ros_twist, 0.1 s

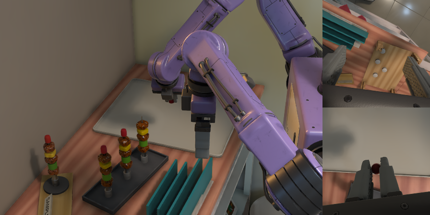R 460 -311 196, -3 -55 -84, -100 4 1, 16. L 342 165 402, 0 0 -100, 0 100 0, 94. Base. Camera 313 1070 1089, 11 -82 -56, -99 -11 -3

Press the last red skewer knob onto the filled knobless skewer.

right_twist: {linear: {x: 0.131, y: 0.159, z: 0.040}, angular: {x: 0.00, y: -0.04, z: 0.66}}
right_gripper: {position: 0.000}
left_twist: {linear: {x: 0.000, y: 0.000, z: 0.000}, angular: {x: 0.00, y: 0.00, z: 0.00}}
left_gripper: {position: 0.094}
cmd_vel: {linear: {x: 0.000, y: 0.000}, angular: {z: 0.00}}
